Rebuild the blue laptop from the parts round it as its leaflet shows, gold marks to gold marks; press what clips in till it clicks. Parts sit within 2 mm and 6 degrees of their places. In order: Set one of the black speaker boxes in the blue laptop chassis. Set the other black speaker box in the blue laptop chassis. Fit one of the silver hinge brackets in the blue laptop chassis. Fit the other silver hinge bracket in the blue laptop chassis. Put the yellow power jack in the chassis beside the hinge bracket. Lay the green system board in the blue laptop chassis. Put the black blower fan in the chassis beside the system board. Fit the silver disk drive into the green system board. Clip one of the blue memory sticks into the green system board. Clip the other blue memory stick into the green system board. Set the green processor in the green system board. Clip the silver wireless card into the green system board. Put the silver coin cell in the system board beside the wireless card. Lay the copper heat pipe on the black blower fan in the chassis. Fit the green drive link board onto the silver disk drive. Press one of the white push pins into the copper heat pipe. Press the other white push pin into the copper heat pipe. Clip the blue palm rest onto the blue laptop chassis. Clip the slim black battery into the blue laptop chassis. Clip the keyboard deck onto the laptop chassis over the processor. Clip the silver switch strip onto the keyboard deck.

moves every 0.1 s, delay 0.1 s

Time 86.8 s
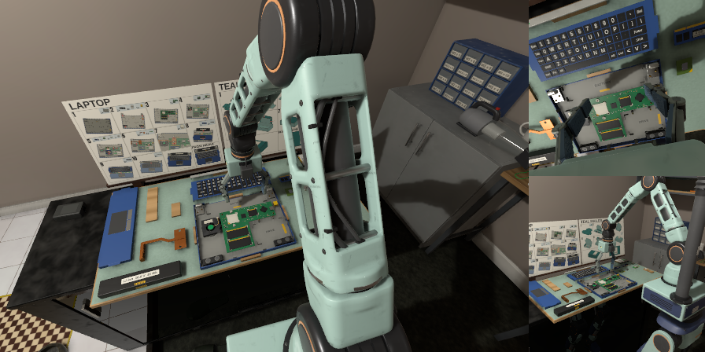C546 R492647375499600502596500529112e518516316

R541500541
R541500541502500500500
R542500541
R541500540502501500500
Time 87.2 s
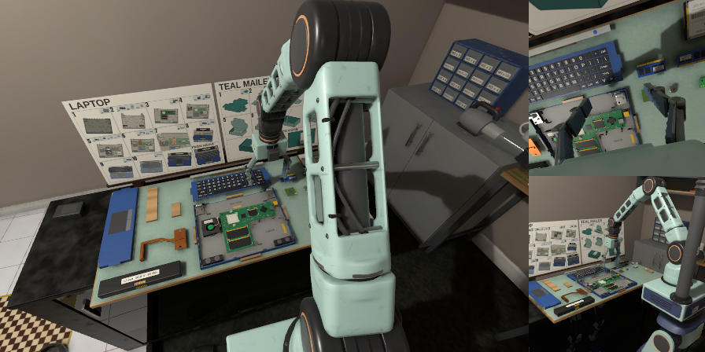C546 R510647394499600504596500529112e527522325

R541500541
R542500542502500500500
R542500541503500500500
R542500541
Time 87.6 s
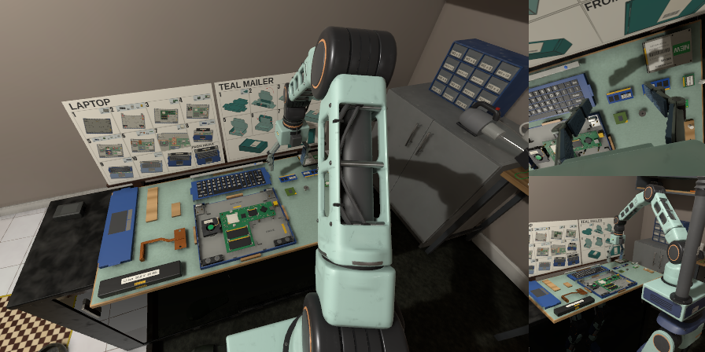C546 R528647412498600505596500528112e535531334

R540501539
R537502536
R531504530502500500500
R522507522
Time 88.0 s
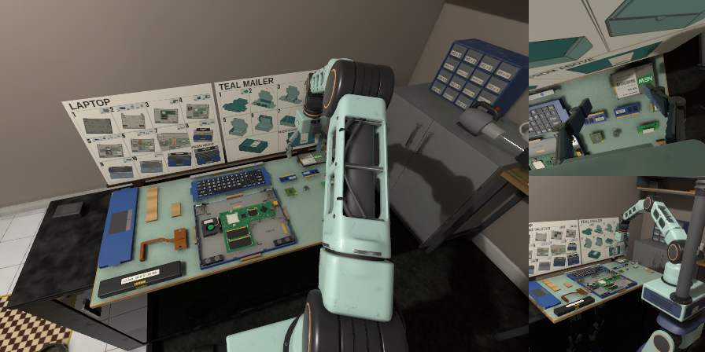C546 R546647428498600506596500528112e543545342

R514509514
R505509507501500499500
R501506502
R500503501
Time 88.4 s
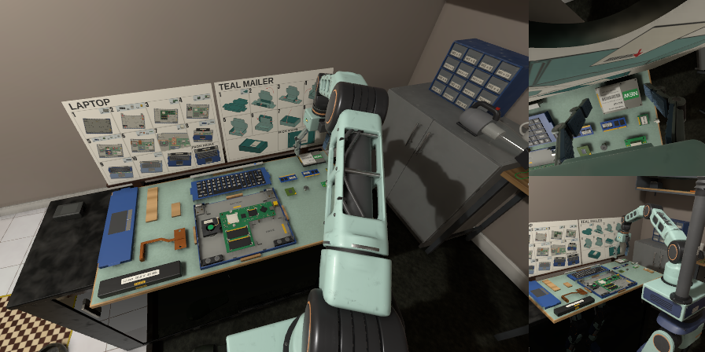C546 R553651435498600508596500528112e546555346

R500502500
hold
hold
hold
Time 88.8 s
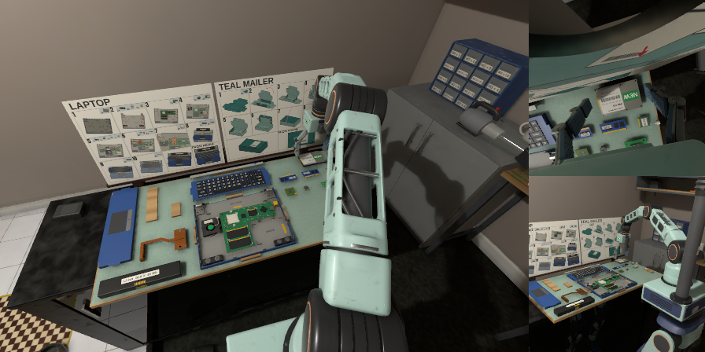C546 R553652435498600508596499528112e546555346

hold
R500504500
R500508500
R500510500
R500510500
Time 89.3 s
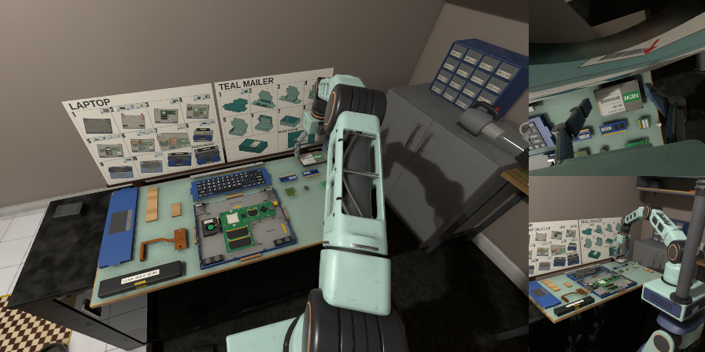C546 R553654435498600508596499528112e546556347

R500507500
R500504500
R500502500
hold
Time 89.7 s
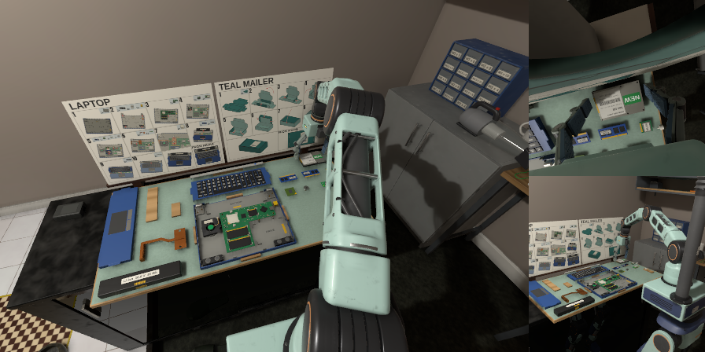C546 R553657435498600508596499528112e546557347

hold
hold
R500500500500500500482
hold
hold
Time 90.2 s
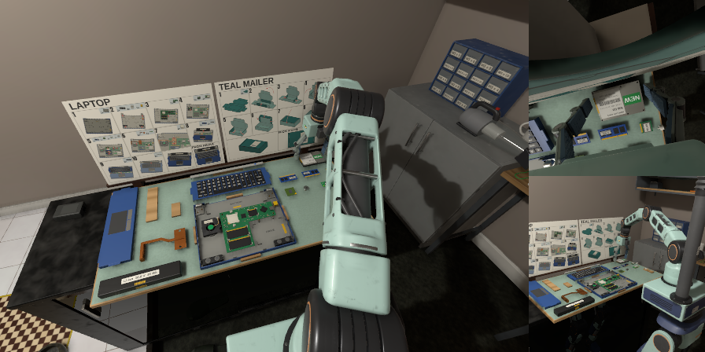C546 R553657435498600508596499528108e546557347

hold
hold
hold
R500499500500500500491
R500495500
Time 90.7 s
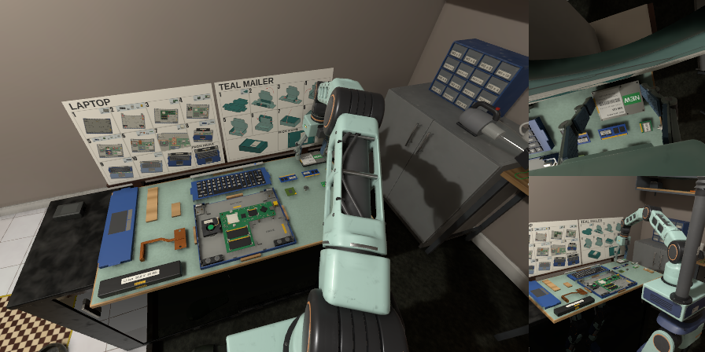C546 R553657435498600508596500528099e546557347

R497487496500501500500
R493480488500504500500
R489480478500511500500
R486487470500519500503
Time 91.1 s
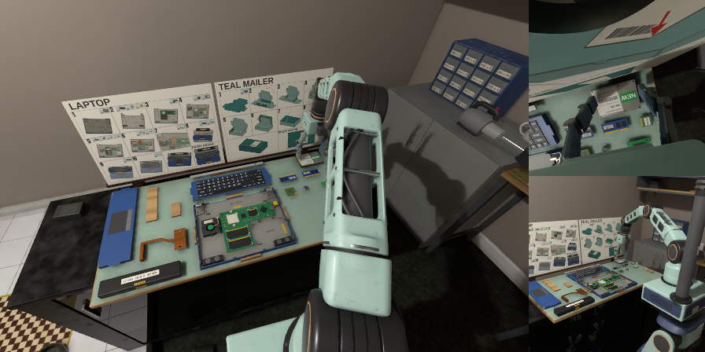C546 R551652433498600508597500526090e545552345

R491494479500514500500
R497498493
hold
R500500500500500500518
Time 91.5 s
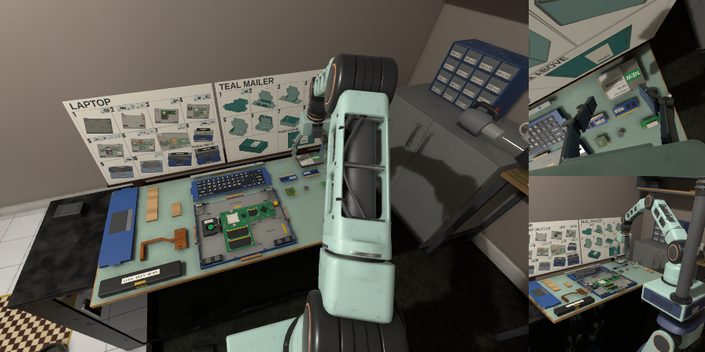C546 R548648425500600509600499508093e542540340

R500497501
R501495503
R504496510500496500500
R506499516499492500500
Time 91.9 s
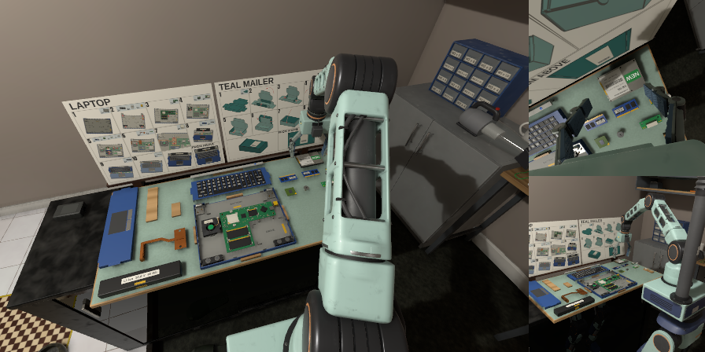C546 R548647425500600509600499508112e542540340

R506504518499489500500
R504509516500487500500
R503510511500490500500
R502511505
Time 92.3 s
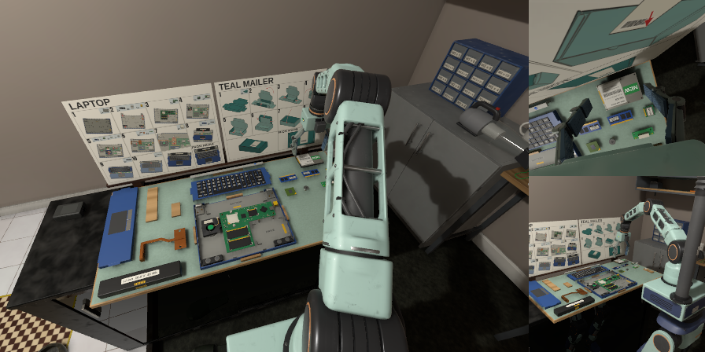C546 R550649432499600508597499523112e544549344

R501508502
R500504500501500500500
R500502500
hold
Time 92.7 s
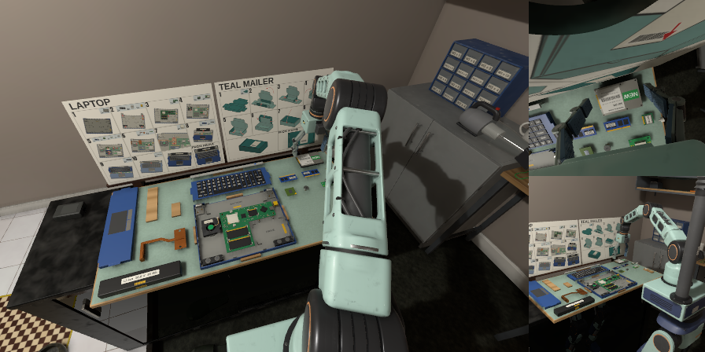C546 R550652434498600508596500527112e545552346

hold
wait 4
R500500501
hold
hold
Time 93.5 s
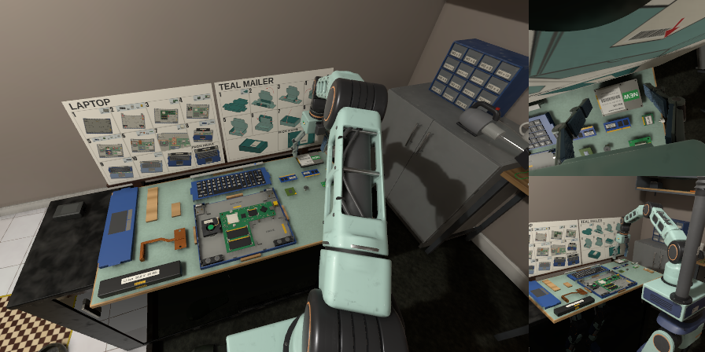C546 R550652434498600508596499527112e545552346

hold
R500504500
R501508501500499500500
R501509501
R500508501
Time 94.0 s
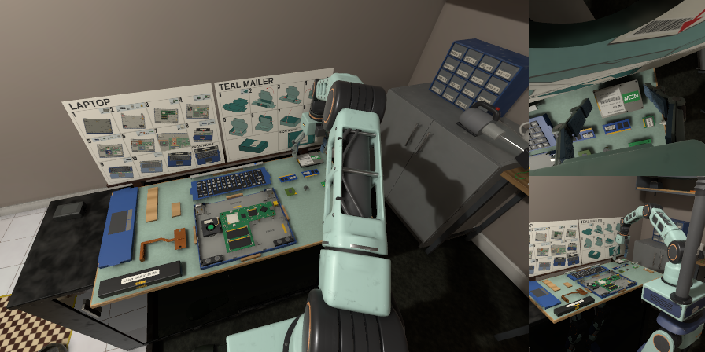C546 R551655434498600508596500528112e545554346

R500506500
R500505500
hold
R500501500
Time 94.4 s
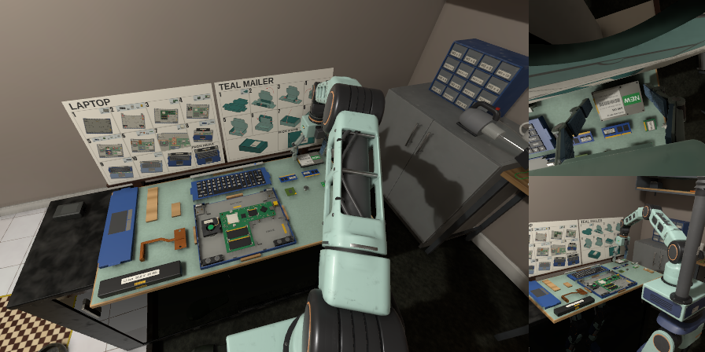C546 R551657434498600508596500528112e545555347

hold
hold
hold
R500500500500500500482
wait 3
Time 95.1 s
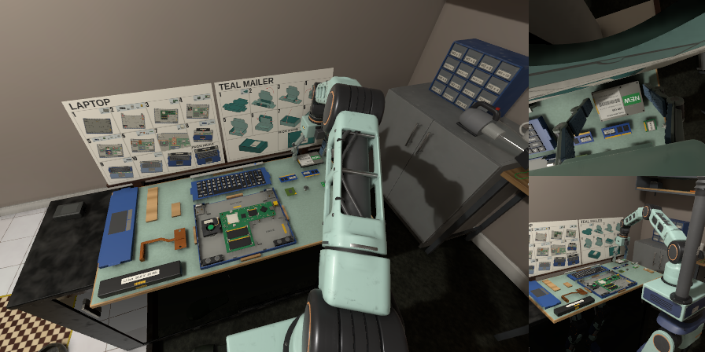C546 R551657434498600508596500528105e545555347

hold
hold
R500498500500500500491
R500493500
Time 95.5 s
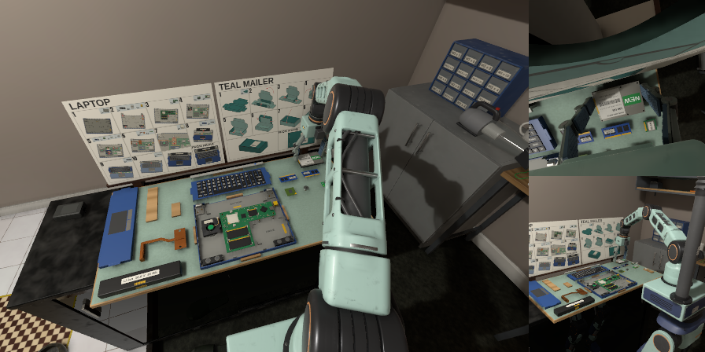C546 R551657434498600508596500528099e545555347

R498487495500501500500
R494481487500504500500
R489480477500511500500
R485485468499521500500
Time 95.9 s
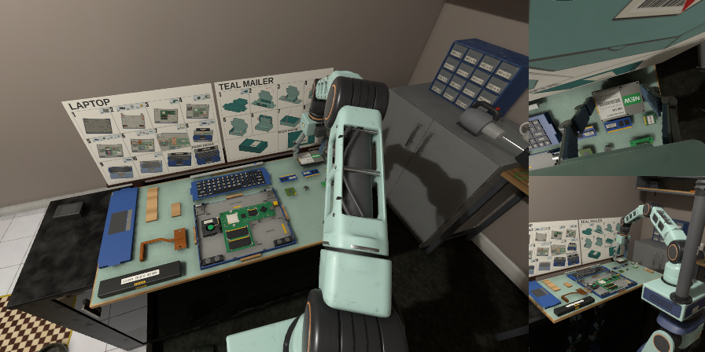C546 R549652431498600509597500525099e544550344

R484492465499528500500
R486496468499532500500
R487498471499534500500
R488500472499534500500
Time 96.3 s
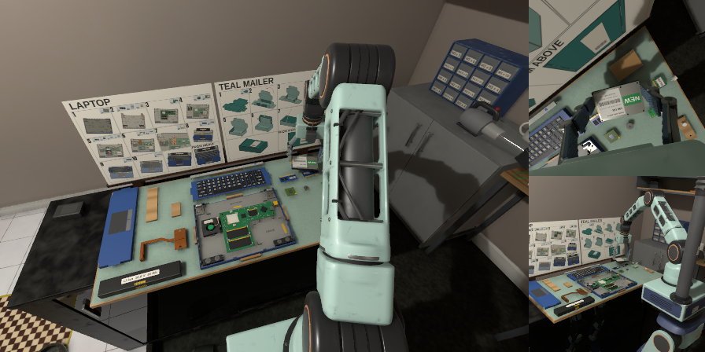C546 R543648418502600509599500486099e537534336

R487500472499533500500
R487499471499534500500
R488499471500534500500
R488500472500534500500
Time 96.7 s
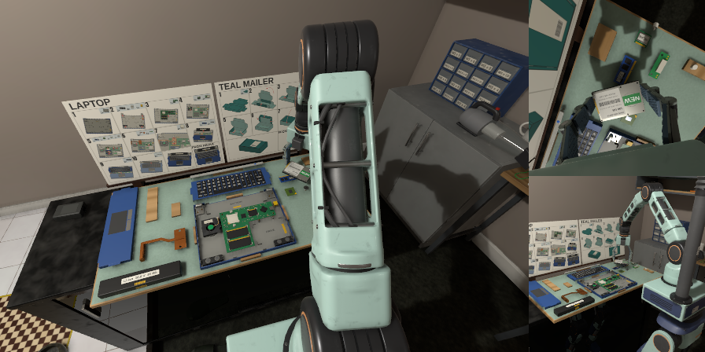C546 R538648405506600507580500439099e527527330

R487500471499534500500
R487500471499534500500
R487499471499534500500
R488500472499534500500
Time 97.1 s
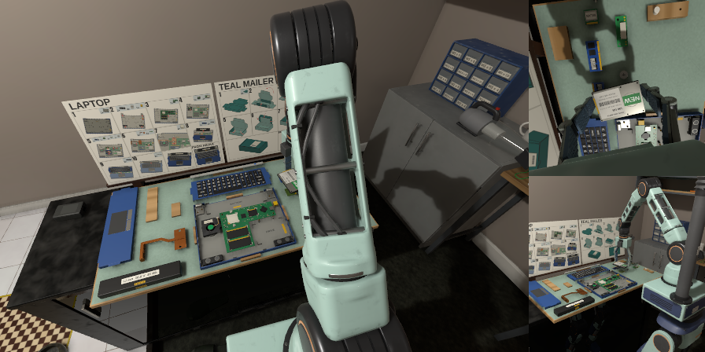C546 R532648393508600504539500408099e517522323

R488500472500534500500
R487500471500534500500
R487499471499534500500
R487499471499534500500
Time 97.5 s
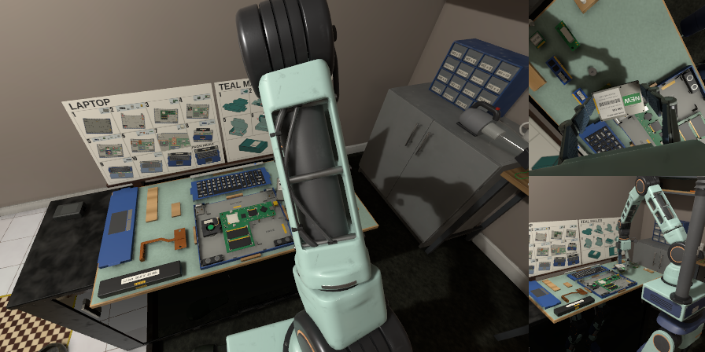C546 R527648380509600500489501401099e510518317

R487500471499534500500
R488500471500534500500
R488500472500534500500
R487500472499534500500
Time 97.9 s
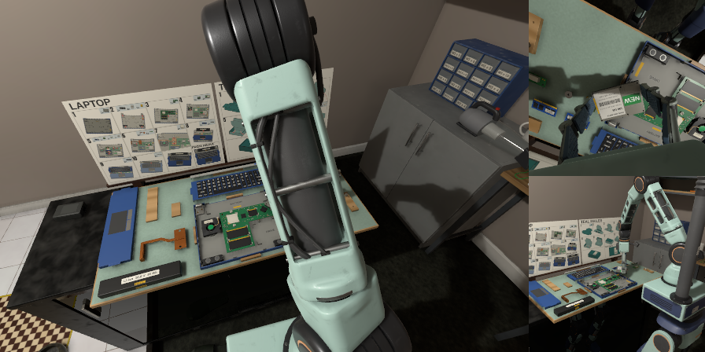C546 R521648368507600495441500419099e504516311

R486500470499533500500
R486500469500530499500
R486503469500524500500
R487506472499515500500
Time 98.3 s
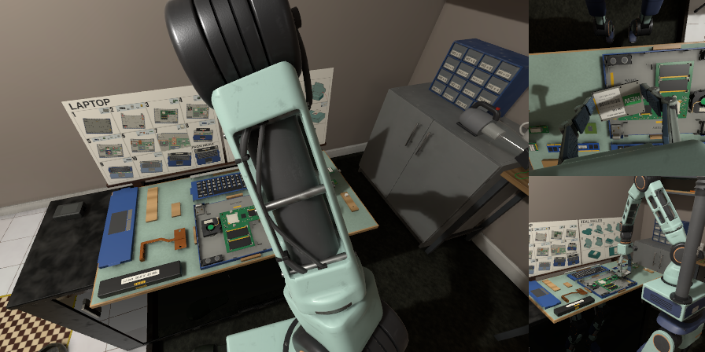C546 R515648354504600492410501457099e499513303

R491509478499508500500
R495510488500503500500
R498509496
R500505499
